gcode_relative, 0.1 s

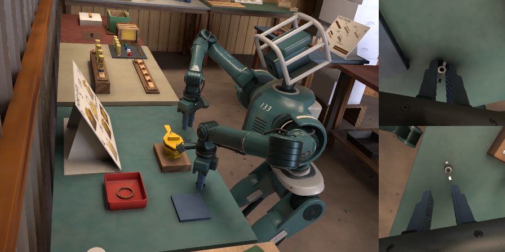R 352 -136 63, -1 0 -100, 73 69 0, 28. L 361 198 13, -1 1 -100, -45 -89 0, 13. Base. Camera 688 1219 787, -22 -86 -46, -98 18 12

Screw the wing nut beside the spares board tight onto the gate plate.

T2 G91 G1 X0.0 Y0.0 Z7.2 A-0.1 B0.2 C0.0 S0.0
